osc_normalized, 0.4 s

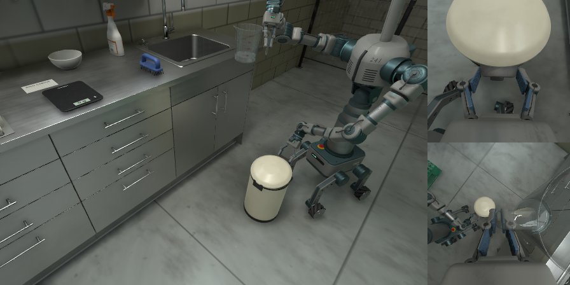R 639 -142 1100, 28 47 -84, 89 -45 5, 9. L 419 -43 411, 56 20 -80, 34 -94 1, 71. Base. Camera 1329 808 1441, -33 -70 -63, -92 39 5

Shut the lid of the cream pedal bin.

[0.000, 0.000, 0.000, 0.000, 0.000, 0.000, 1.00, -0.035, -0.016, -0.183, 0.006, -0.027, -0.010, -0.31, 0.000, 0.000, 0.000]
